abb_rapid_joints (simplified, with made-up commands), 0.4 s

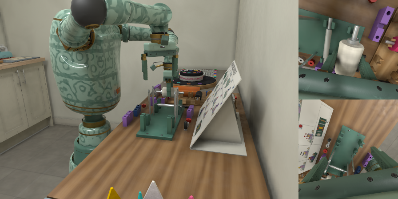R joints 121 56 -107 123 -110 104 -91, 404 -240 250, 0 0 -100, -84 -54 0, 110. L joints 93 19 -102 105 111 -94 111, 414 38 102, 0 0 -100, 7 100 0, 51. Torso joints 322. Base. Camera 522 -1089 424, -18 94 -30, 98 18 -3
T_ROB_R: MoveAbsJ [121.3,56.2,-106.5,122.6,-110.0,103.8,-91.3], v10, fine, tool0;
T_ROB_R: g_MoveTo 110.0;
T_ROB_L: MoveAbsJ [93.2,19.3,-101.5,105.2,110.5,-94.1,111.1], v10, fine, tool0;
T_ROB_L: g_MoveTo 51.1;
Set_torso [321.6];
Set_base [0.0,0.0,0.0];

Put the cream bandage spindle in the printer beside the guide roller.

T_ROB_L: MoveAbsJ [93.1,18.9,-101.4,105.1,110.5,-94.2,110.0], v10, fine, tool0;
T_ROB_L: g_MoveTo 43.2;
